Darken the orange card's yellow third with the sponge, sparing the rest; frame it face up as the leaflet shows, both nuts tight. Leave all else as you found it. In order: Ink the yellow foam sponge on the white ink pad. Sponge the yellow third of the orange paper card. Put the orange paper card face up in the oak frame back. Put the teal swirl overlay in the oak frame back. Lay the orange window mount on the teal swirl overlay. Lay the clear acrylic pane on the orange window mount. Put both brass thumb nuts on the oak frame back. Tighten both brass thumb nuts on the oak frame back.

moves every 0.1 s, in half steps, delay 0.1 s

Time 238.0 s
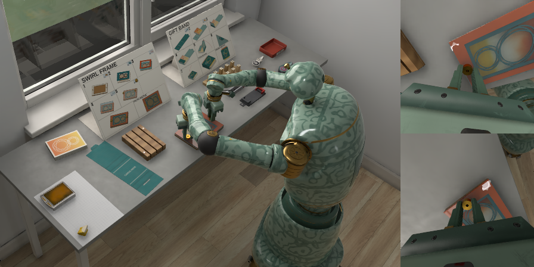C545 R550879649500600500526500403021e608844688 L525880615500600500599500516021e541811545

R500502500500522500500
hold
hold
R500500500500486500513e500488506 L500502502500488500512
R500500500500466500500e499474514 L500500504500468500500
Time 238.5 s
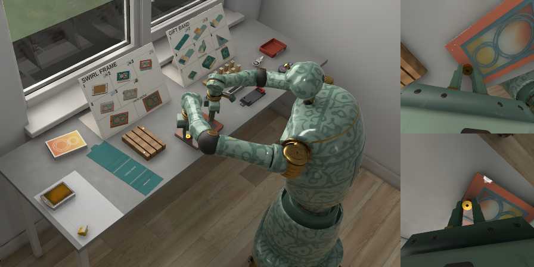C545 R550879649500600500509500400023e608843689 L525880615500600500600500509027e541811545

R500498500500438500500e499462518 L500498504500438500500
R502498500500412500500 L502498500500412500500
R502498500500400500500e501456514 L502498498500400500500
R502498498500398500500 L500498500500398500500
R502496500498398500500 L500500500500398500500
